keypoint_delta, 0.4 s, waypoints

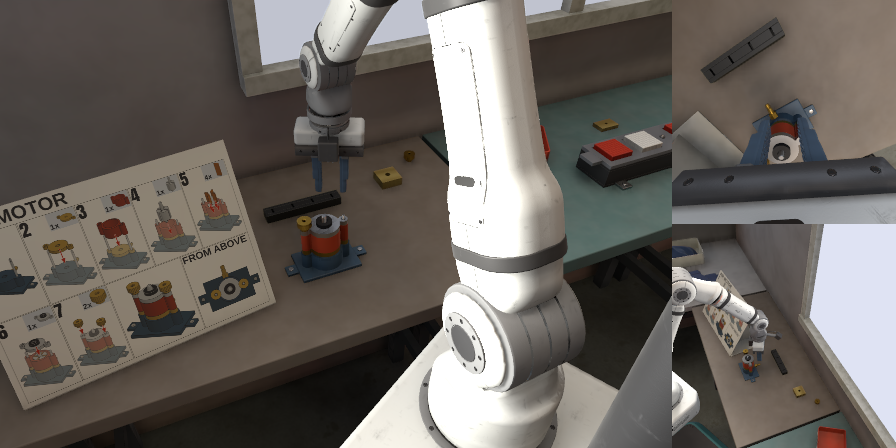R -23 563 768, -1 100 2, 100 1 -6, 31. Camera 698, -2 65 76, 100 3 0

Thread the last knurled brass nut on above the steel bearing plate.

R580523615495500503494500523
